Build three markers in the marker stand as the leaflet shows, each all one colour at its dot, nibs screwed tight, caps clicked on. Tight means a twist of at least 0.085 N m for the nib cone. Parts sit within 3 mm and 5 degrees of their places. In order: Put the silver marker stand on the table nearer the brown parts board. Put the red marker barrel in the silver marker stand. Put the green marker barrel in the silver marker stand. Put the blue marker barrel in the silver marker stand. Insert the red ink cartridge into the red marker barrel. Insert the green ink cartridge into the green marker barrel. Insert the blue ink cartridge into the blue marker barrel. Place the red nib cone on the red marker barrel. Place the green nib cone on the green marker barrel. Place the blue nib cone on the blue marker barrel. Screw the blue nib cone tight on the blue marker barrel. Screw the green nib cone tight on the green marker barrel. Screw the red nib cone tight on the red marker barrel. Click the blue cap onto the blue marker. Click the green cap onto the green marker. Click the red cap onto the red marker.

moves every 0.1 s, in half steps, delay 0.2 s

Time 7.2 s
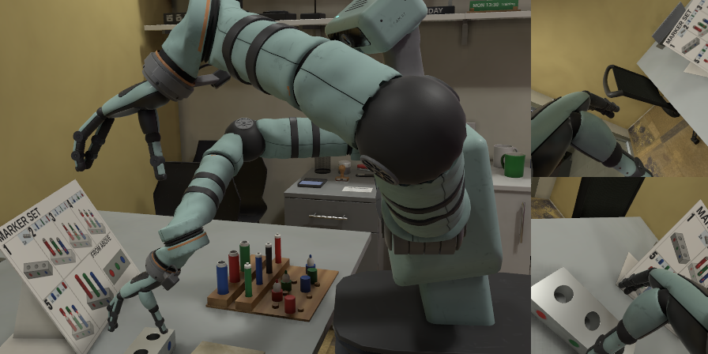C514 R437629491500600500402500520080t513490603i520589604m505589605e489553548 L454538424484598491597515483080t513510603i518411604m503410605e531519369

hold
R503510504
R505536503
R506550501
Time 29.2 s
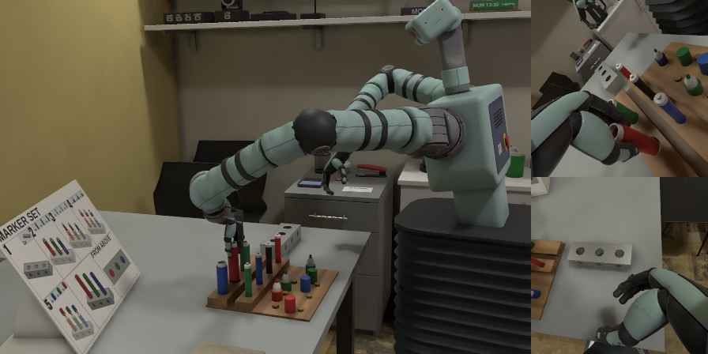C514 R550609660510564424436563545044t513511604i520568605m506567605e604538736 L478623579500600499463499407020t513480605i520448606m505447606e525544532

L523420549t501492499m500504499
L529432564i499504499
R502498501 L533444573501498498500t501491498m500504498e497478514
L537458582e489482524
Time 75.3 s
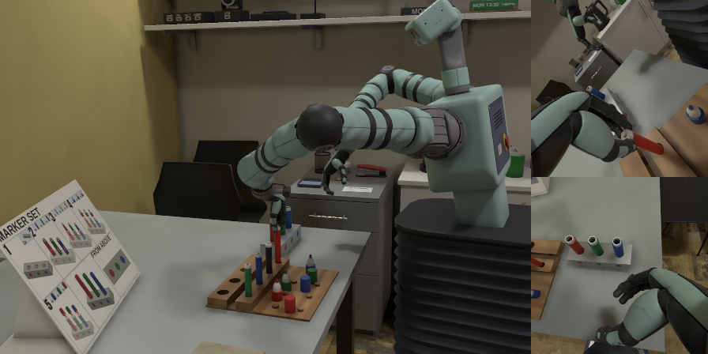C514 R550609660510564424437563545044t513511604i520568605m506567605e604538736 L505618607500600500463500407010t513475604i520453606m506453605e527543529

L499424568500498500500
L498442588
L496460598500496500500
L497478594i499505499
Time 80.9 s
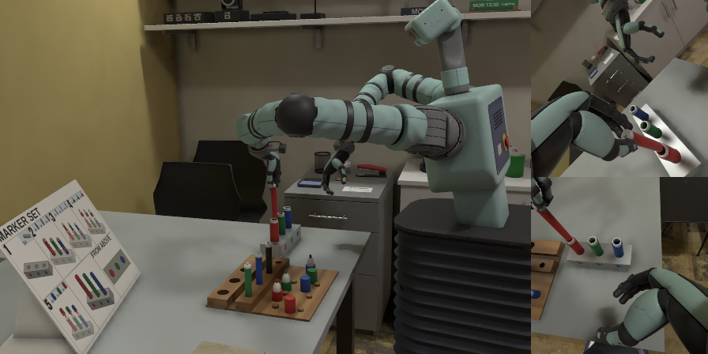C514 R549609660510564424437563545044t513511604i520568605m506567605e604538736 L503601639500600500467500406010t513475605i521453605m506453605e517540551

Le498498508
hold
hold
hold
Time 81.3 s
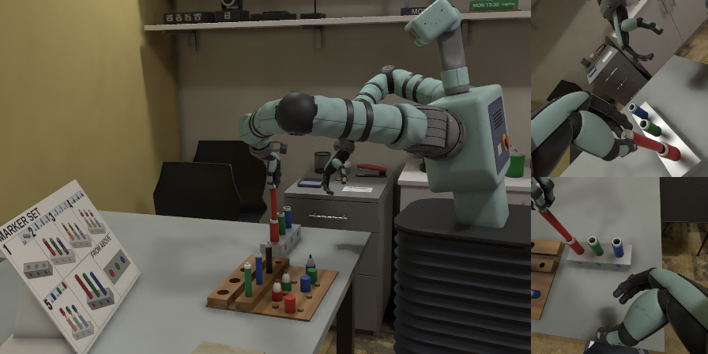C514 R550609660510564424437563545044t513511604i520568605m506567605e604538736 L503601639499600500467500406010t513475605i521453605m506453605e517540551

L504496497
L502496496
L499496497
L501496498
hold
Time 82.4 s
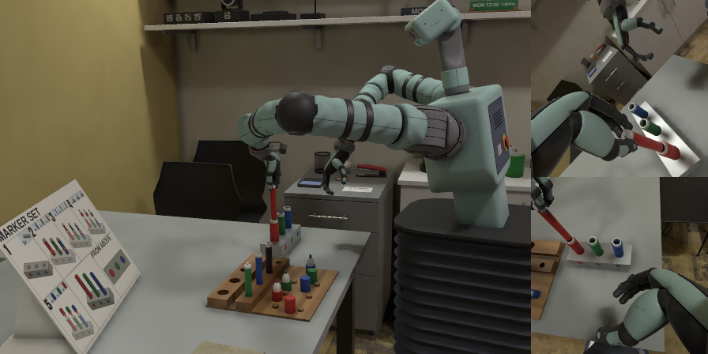C514 R550609660510564424436563545044t513511604i520568605m506567605e604538736 L502602638499600500467500406010t513475605i521453605m506453605e517540551

hold
hold
L503496499
hold
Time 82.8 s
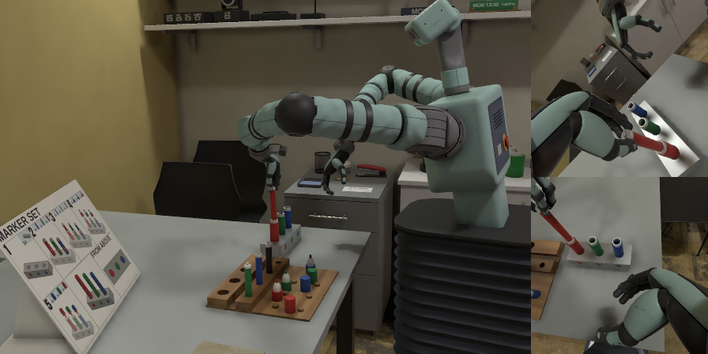C514 R550609660510564424436563545044t513511604i520568605m506567605e604538736 L502603638499600500467500406010t513475605i521453605m506453605e517540551

hold
L503514499
L503534499
L503552499
L503562499
L503560499
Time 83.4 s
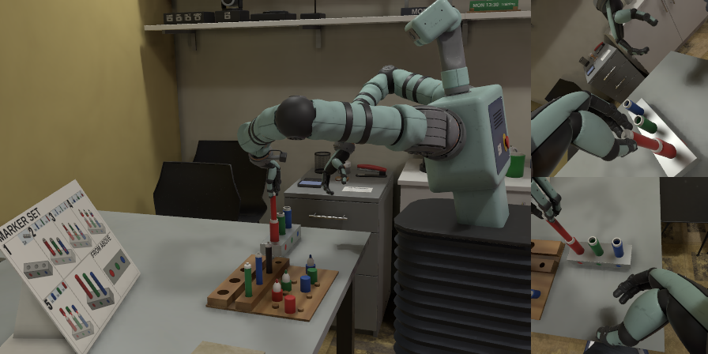C514 R550609660510564424436563545044t513511604i520568605m506567605e604538736 L502608638499600500467500406010t513475605i521453605m506453605e517542551

L503552499
L503536499
L504520500
L503508499
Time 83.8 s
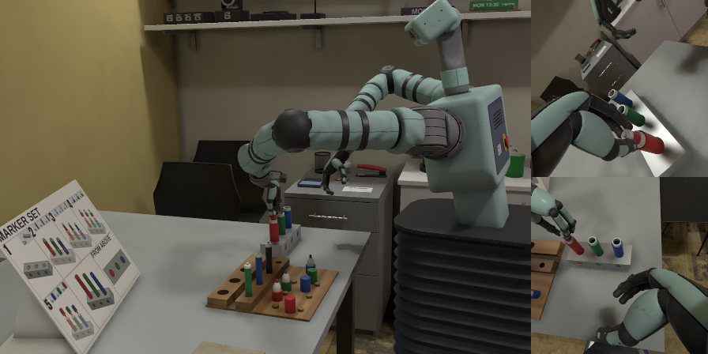C514 R549609660510564424437563545044t513511604i520568605m506567605e604538736 L502622638499600500467500406010t513475605i521453605m506453605e515550554

hold
hold
L502496501t501495499i499504499
Lt500498500i500501500
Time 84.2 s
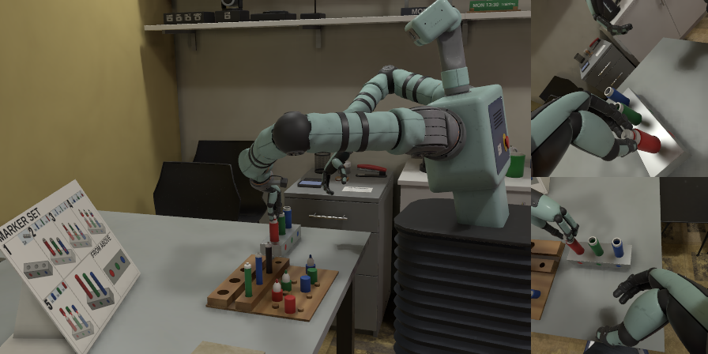C514 R550609660510564424436563545044t513511604i520568605m506567605e604538736 L502624638499600500467500406010t513475605i521453605m506453605e515551554

L503496499t500501500i500499500m500499500
L503492499t500501500i500499500
L503476499t500502500i500498500m500498500
L501462494t500503500i500497500m500497500
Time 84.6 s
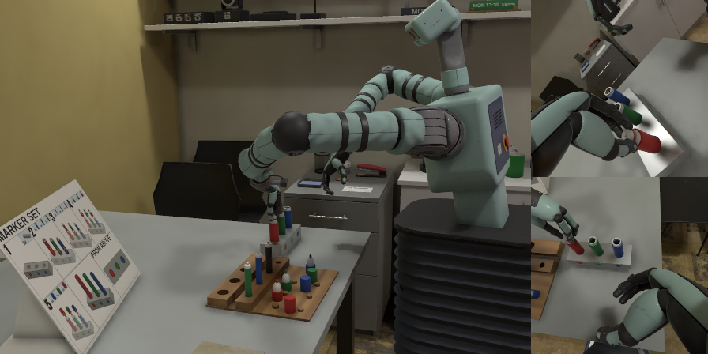C514 R550609660510564424437563545044t513511604i520568605m506567605e604538736 L502623638499600500467500406012t513477605i521452606m506452605e515551554

L496466461t500505500i500493500m500492500
L489476428500502500500t500505500i499490500m500490500
L486486408t500502500
L483492402t500500499
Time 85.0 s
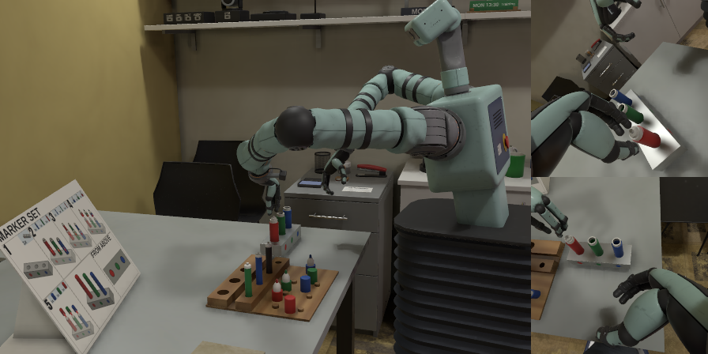C514 R550609660510564424436563545044t513511604i520568605m506567605e604538736 L501617630499600500467500406022t513481605i521446606m506445605e518547546

L483494402498502499500
L484494405
L484494405498502499500
L482496404
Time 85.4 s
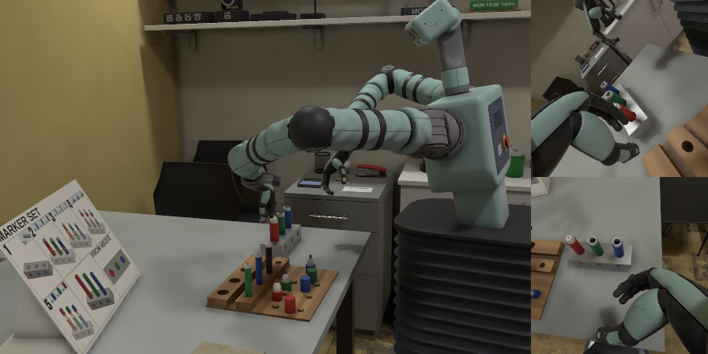C514 R549609660510564424436563545044t513511604i520568605m506567605e604539736 L497616608499600500466500406027t513481604i520441606m506441605e525545531

L485498403
L485496403498502499500
L484496405
L482498404
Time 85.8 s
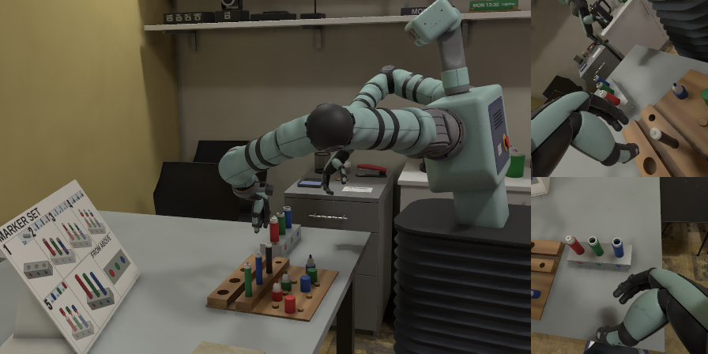C514 R550609660510564424436563545044t513511604i520568605m506567605e604539736 L493615587499600500465500406027t513481604i520441606m506441605e533543522

L484500405498502499500
L485500407
L486502417
L490502435
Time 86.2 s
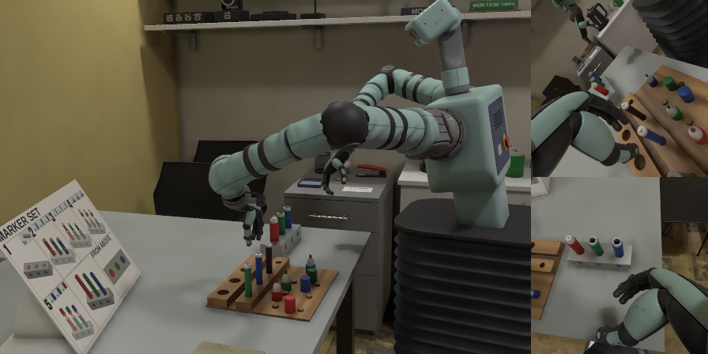C514 R549609660510564424436563545044t513511604i520568605m506567605e604539736 L488616565500600500464500407027t513481604i520441606m506441605e538542517

L496500466
L500498491
hold
L504496502500502500500
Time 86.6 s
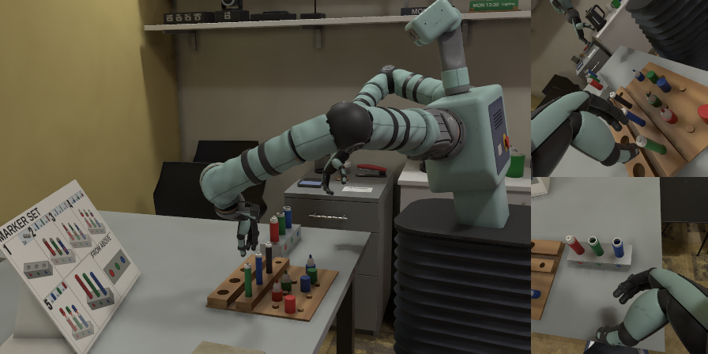C514 R549609660510564424436563545044t513511604i520568605m506567605e604539736 L486617556500600500464500407027t513481604i520441606m506441605e538542517

hold
hold
L502516501e488506509
L503536504e483510514
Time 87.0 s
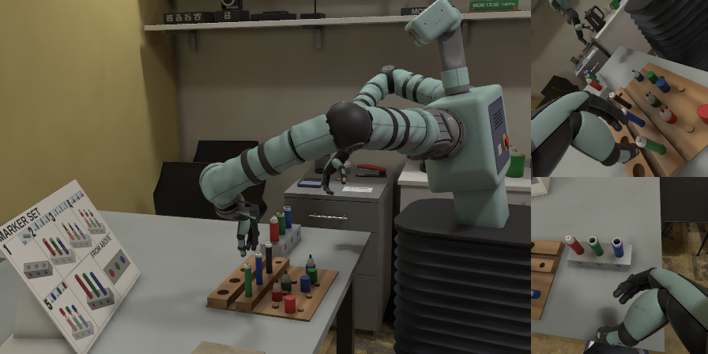C514 R549609660510564424437563545044t513511604i520568605m506567605e604539736 L487617556500600500463500407027t513481604i520441606m506441605e538542517

L503540504
L504536502
L504518502
L502502501
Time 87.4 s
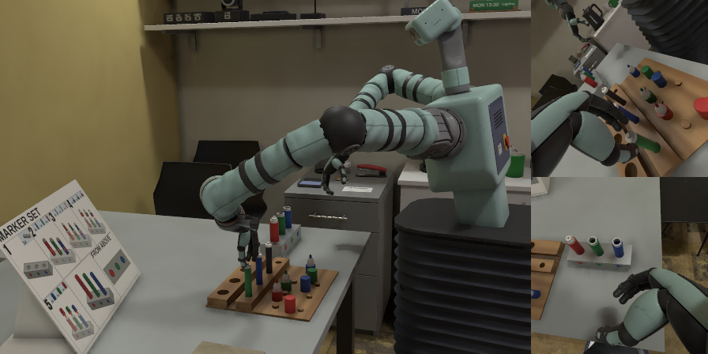C514 R549609660510564424437563545044t513511604i520568605m506567605e604538736 L487625557500600500463500407027t513481604i520441606m506441605e536544518

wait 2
Lt500498500i500504500m500503500
Lt500495500i500506500m500505500
Li500506500
Li500507499m500505500
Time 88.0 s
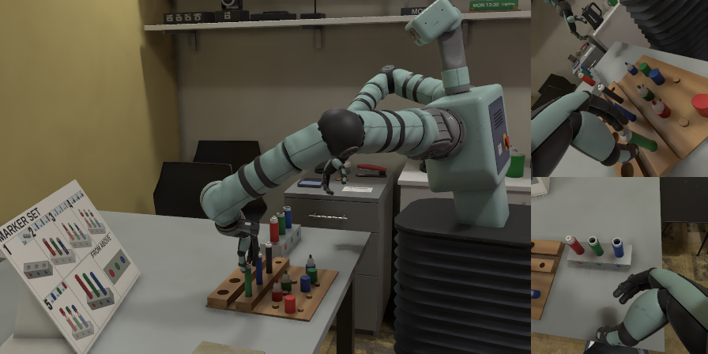C514 R549609660510564424436563545044t513511604i520568605m506567605e604538736 L486626557500600500463500407025t513480604i520442606m506442605e535545519

Lt500497500i500507499m500505500
Lt500497500i500506500m500505500
Lt500497500i500504500m500505500
Lt500501500i499500500m500505500
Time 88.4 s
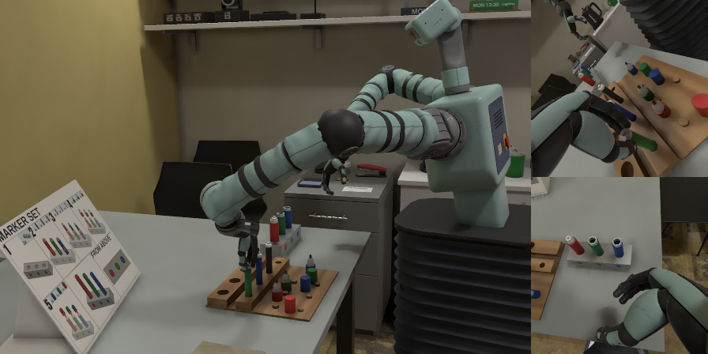C514 R549609660510564424436563545044t513511604i520568605m506567605e604538736 L486626557500600500463500407013t513476604i520451605m506448605e535545519

Lt500499500i499501500m500501500
Lt500495499i499503499m499501499
Lt500493499
Lm500502499
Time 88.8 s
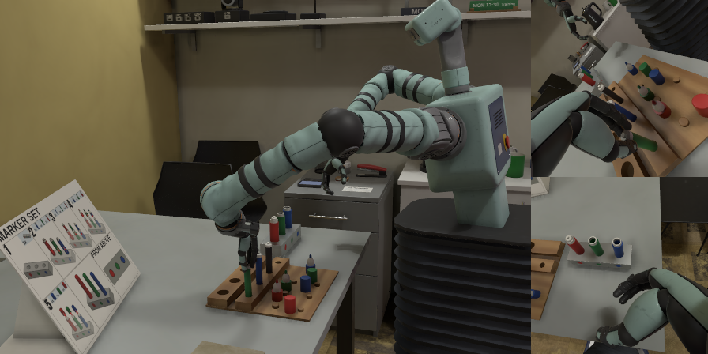C514 R549609660510564424437563545044t513511604i520568605m506567605e604538736 L486626557500600500463500407012t513476605i520452606m506451606e535545519

Li500503499
Lt501495499m500503499
Li499504499
L504492502
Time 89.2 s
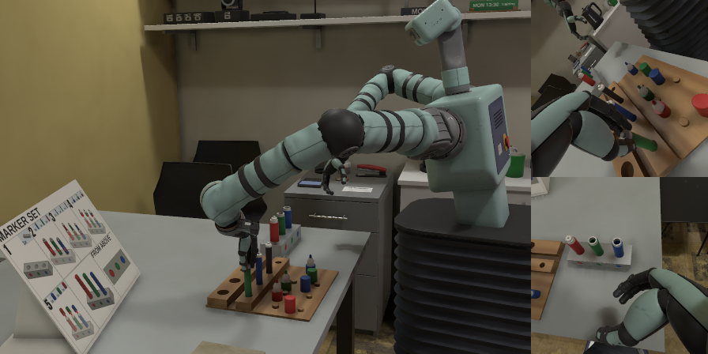C514 R549609660510564424436563545044t513511604i520568605m506567605e604538736 L486626557500600500463500407010t512474605i520453605m506451605e535545519

L504482502
L503472499t501494498
L503464499
L504458502
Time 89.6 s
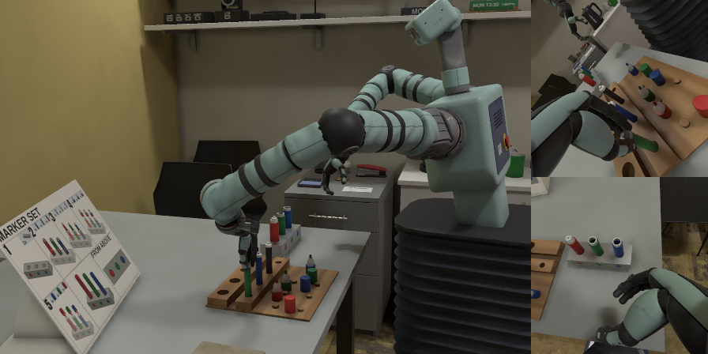C514 R549609660510564424437563545044t513511604i520568605m506567605e604538736 L486624557500600500463500407010t512475605i520453606m505451605e536544518

L506438510
L507418520
L510414540500498500500t501493499
L514418558i499504499m500503499
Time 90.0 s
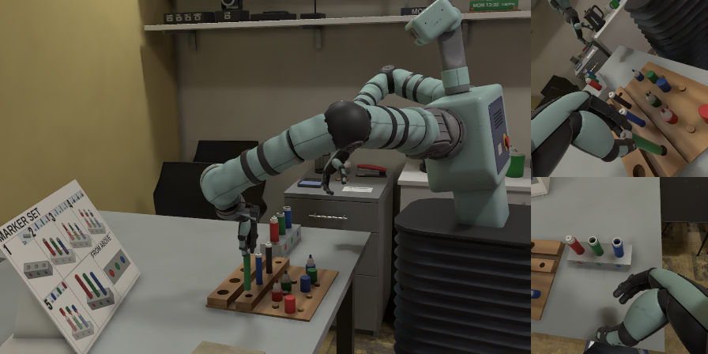C514 R549609660510564424437563545044t513511604i520568605m506567605e604538736 L487613558500600500463500407010t513474604i520453606m505451605e540539516

L518428571t501493498
L519440581
L523450588i499505498
L523458592
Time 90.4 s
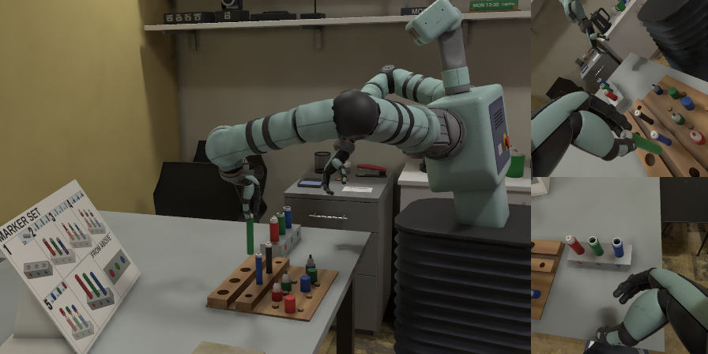C514 R550609660510564424436563545044t513511604i520568605m506567605e604538736 L489598569500600499464499407009t513474605i520453606m505451605e541536516

L523466595501498498500
L524474598
L524478598e464498542
L524482598
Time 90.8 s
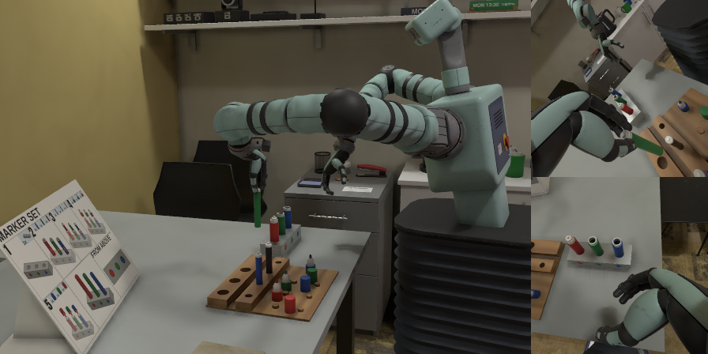C514 R549609660510564424437563545044t513511604i520568605m506567605e604538736 L494588592500600499465499406009t513474604i520453605m506451605e534536523

L525488600502498501500
L525494600
L525500600
L523506599
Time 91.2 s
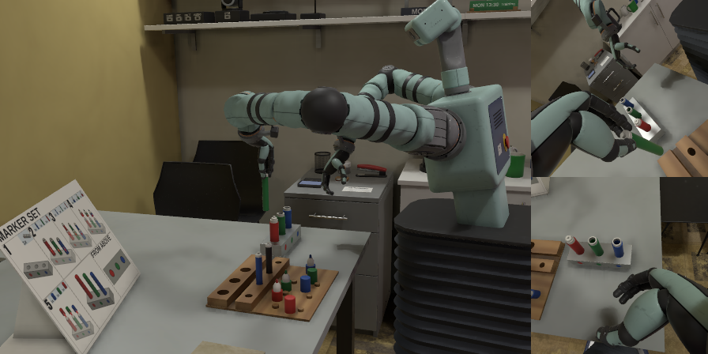C514 R549609660510564424437563545044t513511604i520568605m506567605e604538736 L499586614500600499466499406009t513474604i520453605m506451605e526536534

L524512598502498501500
L523520595
L523532592
L520542584
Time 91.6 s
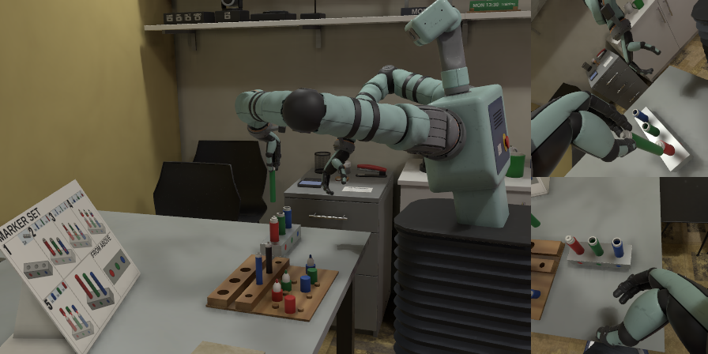C514 R549609660510564424437563545044t513511604i520568605m506567605e604538736 L504588637500600499466499406009t513474604i520453605m506451605e518538550

L515546556502498501500
L509544530e492518532
L506526510
L502506501
